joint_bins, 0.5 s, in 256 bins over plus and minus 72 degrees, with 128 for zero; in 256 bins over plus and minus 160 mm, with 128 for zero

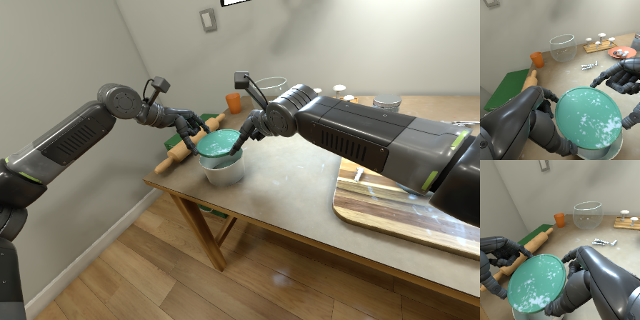R joints 121 -15 -92 50 92 -35 71, 635 321 112, -19 72 -67, 97 25 0, 61, tips 12 -5 124, 13 98 125, 6 44 68, -10 41 60, -22 40 55. L joints -36 102 74 93 96 -62 38, 605 428 113, 11 -39 -92, -96 -26 0, 61, tips 16 5 124, 15 -98 125, 6 -44 74, -10 -40 66, -22 -39 59. Torso joints 69. Head 31 18. Camera 268 51 378, 64 48 -60, 48 -86 -19

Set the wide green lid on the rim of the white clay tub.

128 133 124 142 117 129 143 121 128 128 128 128 128 128 128 129 127 128 128 126 128 128 128 128 121 126 137 125 131 132 122 127 126 128 128 128 128 128 128 128 128 128 128 128 128 128 127 128 128
